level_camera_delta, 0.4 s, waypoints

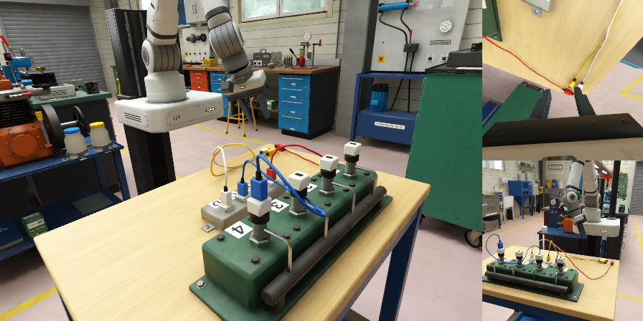R 40 188 803, 34 91 26, -90 24 36, 41. Base. Camera 357, -2 38 93, 100 5 0

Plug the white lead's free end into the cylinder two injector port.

R517582598541531500500 B500500500
